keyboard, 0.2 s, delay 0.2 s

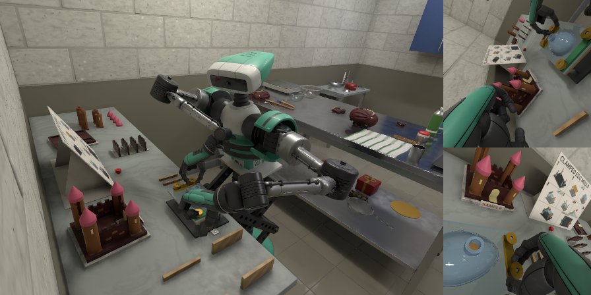R -73 568 837, -1 100 1, -100 -1 -7, 25, tips 15 28 124, 22 67 126, 6 69 126, -10 43 56, -22 42 51. L -46 471 488, -40 91 -13, 62 16 -77, 16, tips 17 -26 107, 17 -69 108, 6 -44 74, -10 -40 66, -21 -39 60. Base. Camera 658, 3 45 89, 100 -7 0

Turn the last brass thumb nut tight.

R> z20 thumb 0 -4 0 index 2 5 0 middle 0 6 0 ring 1 -2 6 little 0 0 3 L> x1
